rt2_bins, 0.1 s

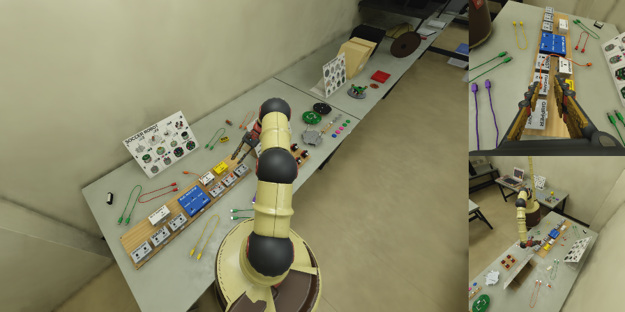R 499 -337 182, 5 73 -68, 98 11 19, 31. Base. Camera 31 130 1087, 44 -42 -80, -69 -72 0

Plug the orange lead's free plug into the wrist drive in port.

0 137 138 134 122 114 140 195 128 128 128
